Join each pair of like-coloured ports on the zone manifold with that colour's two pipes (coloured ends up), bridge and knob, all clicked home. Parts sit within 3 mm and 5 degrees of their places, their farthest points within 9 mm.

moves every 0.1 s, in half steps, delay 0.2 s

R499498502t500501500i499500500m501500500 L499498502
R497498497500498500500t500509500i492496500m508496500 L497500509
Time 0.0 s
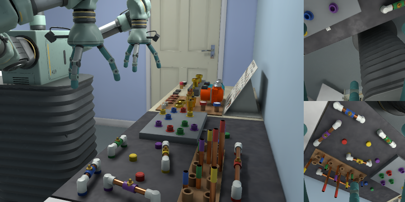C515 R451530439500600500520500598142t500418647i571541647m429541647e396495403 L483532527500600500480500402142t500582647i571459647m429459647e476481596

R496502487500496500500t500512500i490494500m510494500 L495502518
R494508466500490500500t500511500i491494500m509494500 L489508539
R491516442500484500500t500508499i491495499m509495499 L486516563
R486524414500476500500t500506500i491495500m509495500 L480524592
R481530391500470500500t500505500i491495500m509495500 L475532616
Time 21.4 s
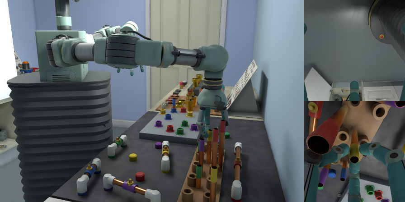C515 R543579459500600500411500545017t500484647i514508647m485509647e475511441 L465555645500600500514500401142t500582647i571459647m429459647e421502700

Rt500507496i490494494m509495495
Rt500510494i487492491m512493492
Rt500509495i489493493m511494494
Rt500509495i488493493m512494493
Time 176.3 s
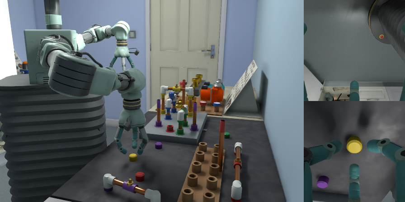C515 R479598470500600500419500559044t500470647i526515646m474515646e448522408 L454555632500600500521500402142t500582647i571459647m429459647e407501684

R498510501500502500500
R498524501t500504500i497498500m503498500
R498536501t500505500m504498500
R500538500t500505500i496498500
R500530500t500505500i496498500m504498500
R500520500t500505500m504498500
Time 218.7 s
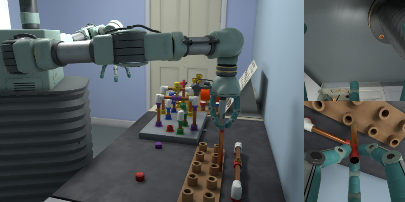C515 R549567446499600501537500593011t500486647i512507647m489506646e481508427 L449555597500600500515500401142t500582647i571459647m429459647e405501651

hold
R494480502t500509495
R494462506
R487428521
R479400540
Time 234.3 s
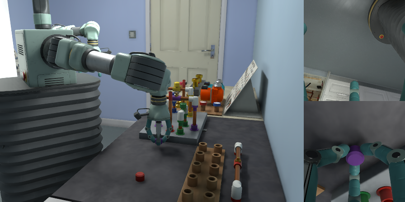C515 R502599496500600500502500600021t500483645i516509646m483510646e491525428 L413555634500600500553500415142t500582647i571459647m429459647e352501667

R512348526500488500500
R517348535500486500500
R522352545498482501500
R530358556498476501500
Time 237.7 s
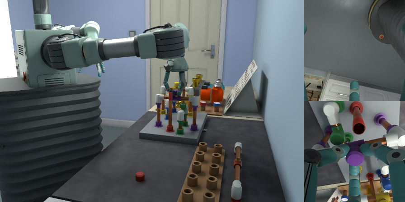C515 R522561531500600500452500588020t500484645i516509645m483510645e508506462 L413555634500600500553500415142t500582647i571459647m429459647e352501667

R499536498
R499536498t500531478i463478467m537479468
hold
R499524498
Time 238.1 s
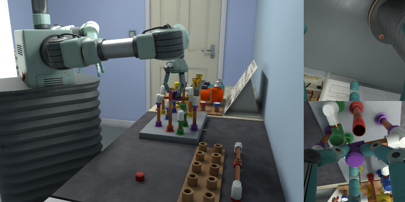C515 R522562531501600501452500588019t500483645i515509644m483509644e508507462 L413554634500600500553500415142t500582647i571459647m429459647e352501667

R499512498
R499500498
R499492498
R498490499
hold
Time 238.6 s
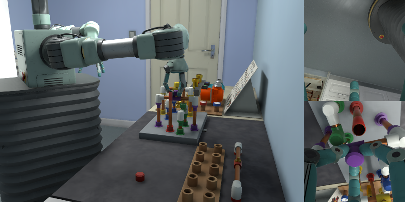C515 R522561531500600500452500588019t500483644i516508644m484509644e508507462 L413555634500600500553500415142t500582647i571459647m429459647e352501667

hold
R498492499
hold
hold
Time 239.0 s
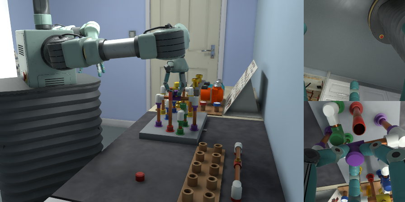C515 R522561531500600500452500588020t500483644i516508644m483510644e508507462 L413555634500600500553500415142t500582647i571459647m429459647e352501667

Rt500517491i478488486m521488487
R498494499t500499500i499500500m501500500
Rt500499500i501500500m499500500
R499494498t500498500i502501500m498501500
R499482496t500497499i502501499m498501499
R503464489500498500500t500501499i499500499m501499499
R513444467500492500500t500494500i506504500m495503500
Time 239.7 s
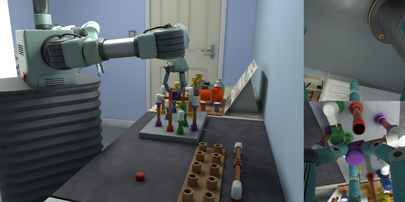C515 R522561531500600500452500588025t500480645i518509645m481511645e508507462 L413555634500600500553500415142t500582647i571459647m429459647e351501667

R526434440500484500500t500493501i506504501m494504501
R540444406500476500500t500492502i507505502
R550466384500472500500m497502501
R557488370500468500500t500497501
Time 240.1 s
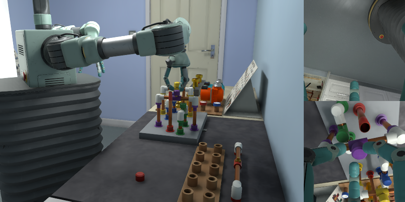C515 R524554527500600500449500586034t500476645i522512645m477513645e506503459 L413555634500600500553500415142t500582647i571459647m429459647e351501667

R561500364499466498500
R561508364498466499500
R561514364498466499500
R559520365498466499500
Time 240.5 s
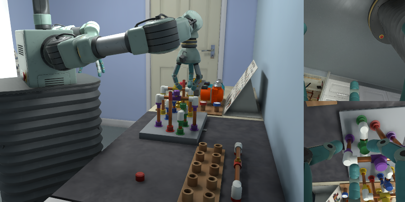C515 R532550509500600500436500577043t500471646i526515647m474515646e501501446 L413555634500600500553500415142t500582647i571459647m429459647e351501667

R558526367499466498500
R558534369499466498500
R557542372499466498500
R556552374498468499500
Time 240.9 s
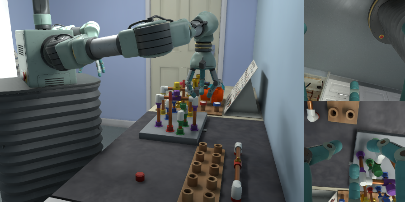C515 R542553488500600500423500564044t500470646i526515647m474515646e495503436 L413555634500600500553500415142t500582647i571459647m429459647e352501667

R554560377499468498500
R552570382499470498500
R548580389499472498500
R543592401499474498500
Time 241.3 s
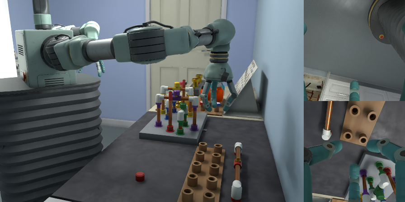C515 R551561468501600500413501550044t500470646i526515647m474515646e492507430 L413555634500600500553500415142t500582647i571459647m429459647e352501667

R536602414498478499500
R528604433499484498500
R520598454499488498500
R509576474e514522512
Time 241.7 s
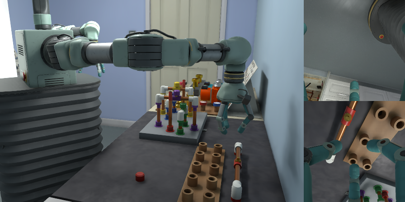C515 R559575452501600500407501537044t500470646i526515647m474515646e491512429 L413555634500600500553500415142t500582647i571459647m429459647e352501667

R503552489
R499528496
hold
hold
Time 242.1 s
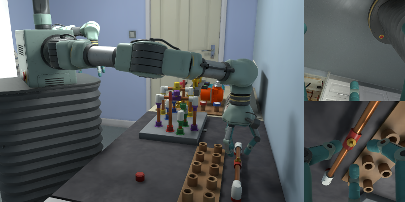C515 R561589446501600500405501532044t500470646i526515647m474515646e493516431 L414554634500600500553500415142t500582647i571459647m429459647e352501667

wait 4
R496494501
hold
hold
hold
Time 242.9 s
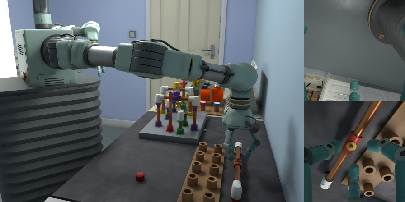C515 R561591446501600500405501532044t500470646i526515647m474515646e493516431 L413555634500600500553500415142t500582647i571459647m429459647e352501667

hold
R498510499
R498524499
R498538499
R498540501t500503501i496498500m503498501
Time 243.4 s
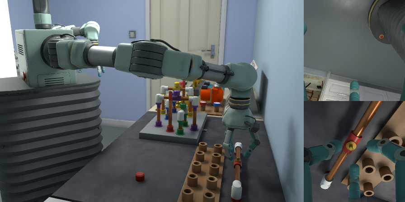C515 R561591446502600500405502532044t500470646i526515647m474515646e493516431 L413555634500600500553500415142t500582647i571459647m429459647e352501667

R498532501t500504501i495497500
R498522501t500505500m504498500
Rt500506500i495497500m505497500
Rt500506500i495497500m505497500
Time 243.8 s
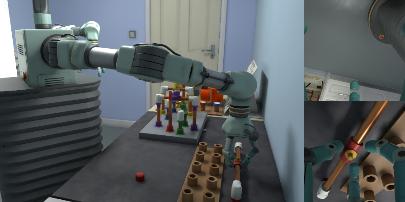C515 R562598446501600500405501532038t500473647i523513647m476514647e494519432 L413555634500600500553500415142t500582647i571459647m429459647e352501667

Rt500501500i495497500m505497500
Rt500503499i498499499m502499499
Rt500512495i487492493m513492493
Rt500522489i477486485m523486485
Rt500527485i470482478m529482479
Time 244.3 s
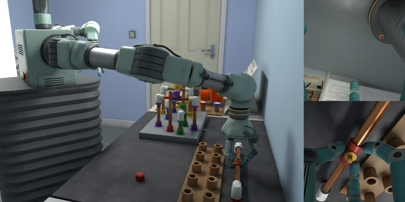C515 R561598446502600500405502532030t500476647i519512647m480512647e494520432 L413555634500600500553500415142t500582647i571459647m429459647e352501667

Ri476483482m524483482
Rt500526486i482484485m518484485
Rm517484486
hold
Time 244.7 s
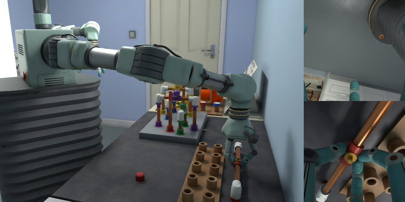C515 R562599446502600500405502532014t500479646i506510641m493510641e494520432 L413555634500600500553500415142t500582647i571459647m429459647e352501667

hold
R496480501
R495462504
R493426512
R489396524
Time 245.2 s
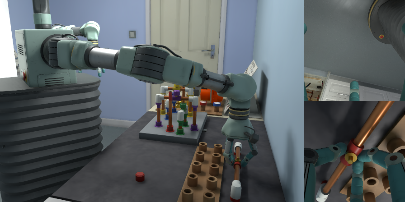C515 R561599446501600500405501532014t500479646i506511641m493511642e494520432 L413555634500600500553500415142t500582647i571459647m429459647e352501667

R484372543
R476364559
R471368578
R467378590
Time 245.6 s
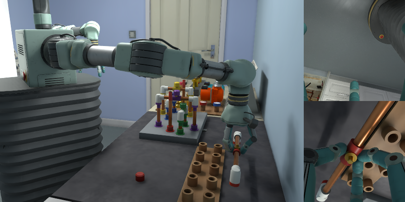C515 R561589448502600500405502532014t500479646i506511641m494511642e492515430 L414555634500600500553500415142t500582647i571459647m429459647e352501667

R464390601
R460398610
R457408620
R454416625e524456545
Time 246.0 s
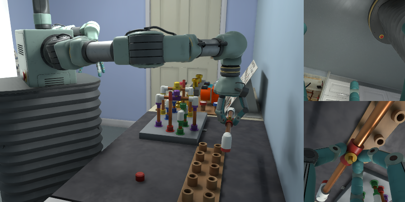C515 R556567461502600500405502532014t500479646i506511641m494511642e492508430 L413555634500600500553500415142t500582647i571459647m429459647e352501667

R454426629499498498500
R452434632
R451442634
R450450637
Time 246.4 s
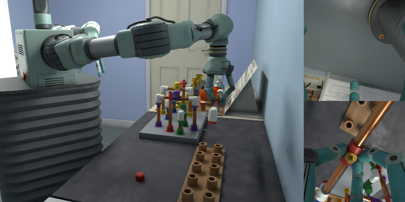C515 R550554480502600500405502532014t500479646i506511641m494511642e495502435 L413555634500600500553500415142t500582647i571459647m429459647e352501667

R448456639500500500500
R449464641
R449470641
R449476641
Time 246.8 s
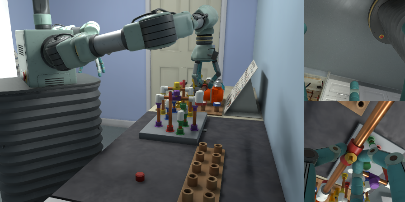C515 R543546501503600499405503531014t500479646i506511641m494511642e500497445 L413555634500600500553500415142t500582647i571459647m429459647e352501667

R449482643
R448486644
R448494644499500498500
R448498639
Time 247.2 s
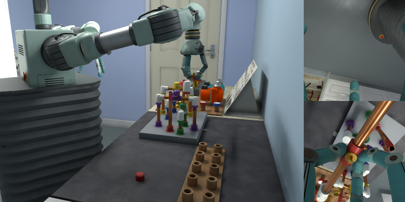C515 R535542523503600499405503531014t500479646i506511641m494511642e505493460 L413555634500600500553500415142t500582647i571459647m429459647e352501667

R453504627
R460506608
R470508580
R480508552
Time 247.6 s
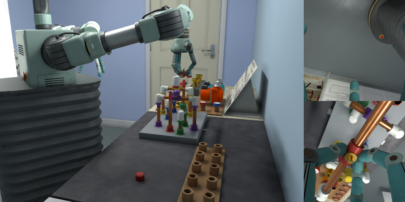C515 R528542546503600498405504531014t500479646i506511641m494511642e508492479 L413555634500600500553500415142t500582647i571459647m429459647e351501667

R489506526
R495502510
hold
R498498499502498499500
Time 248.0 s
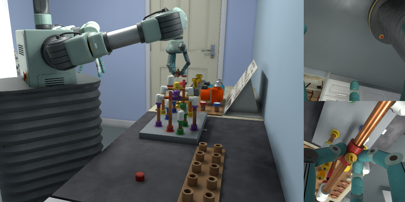C515 R524544557503600498405504531014t500479646i506511641m494511642e508493489 L413555634500600500553500415142t500582647i571459647m429459647e351501667

hold
hold
R499496496
hold
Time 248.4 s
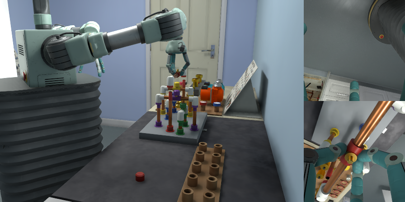C515 R524544557504600499405504530014t500479646i506511641m494511642e508493489 L413555634500600500553500415142t500582647i571459647m429459647e351501667

hold
R500496494
R500498494
R500498494
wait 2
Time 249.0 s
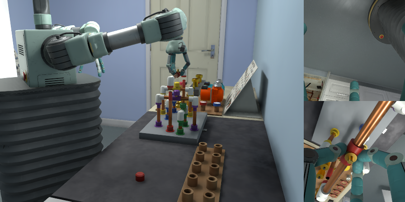C515 R524544557504600499405504530014t500479646i506511641m494511642e508493489 L413555634500600500553500415142t500582647i571459647m429459647e351501667

R499508496499500498500
R499518496
R499524496
R499522498501500498500
R499522498
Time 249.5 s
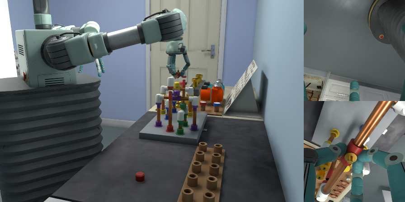C515 R524545557504600499405504530014t500479646i506511641m494511642e509494488 L413555634500600500553500415142t500582647i571459647m429459647e351501667

R499522498
R499518496
hold
hold
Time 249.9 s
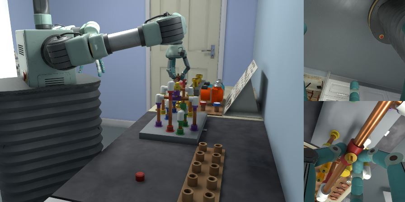C515 R524550557505600499405505530014t500479646i506511641m493511642e509497488 L413555634500600500553500415142t500582647i571459647m429459647e351501667

hold
hold
R498508499t500529483i479481481m521481481
R498518499t500530482i478480479m522480479
R498526499
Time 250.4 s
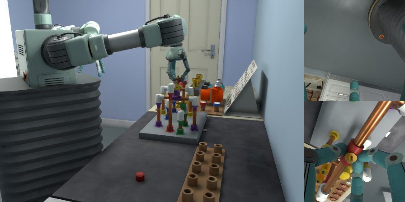C515 R524551557505600499405505530014t500479646i506511641m494511642e509498487 L413555634500600500553500415142t500582647i571459647m429459647e351501667

R499528496t500531482
R499530496
R499536496
R499538496
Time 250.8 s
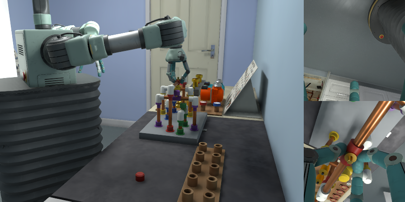C515 R524553557506600500405506530014t500479646i505510641m494510641e510499487 L413555634500600500553500415142t500582647i571459647m429459647e351501667

R499534496
R499524496
R499512496
R499500496
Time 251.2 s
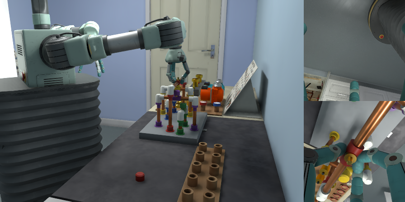C515 R524554557507600500405506530013t500479646i505510641m494510641e510500487 L413555634500600500553500415142t500582647i571459647m429459647e352501667

R499492496
R499490496
R497490497t500530482
hold
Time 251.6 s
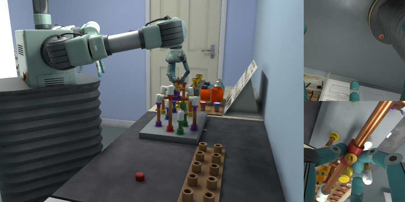C515 R525554557506600499405506530014t500480646i505511641m494511642e510499488 L413555634500600500553500415142t500582647i571459647m429459647e352501667

Rm522480479
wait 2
R497494497t500527484i480484482m520484482
Rt500514493i494493494m507492494
Rt500498499i511503503m490502503
Rt500492501i518507505m483506505
R498480499t500491501i518507505m482506505
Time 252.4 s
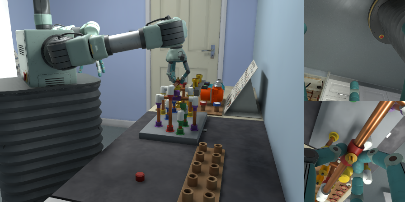C515 R525553557505600499405505530014t500480646i505511641m494511642e510499487 L413555634500600500553500415142t500582647i571459647m429459647e351501667

R499464498t500492501i516502503m484503503
R499438498t500497500i507499501m493500501
R499420498t500501500m498498500
R499422498i500499500
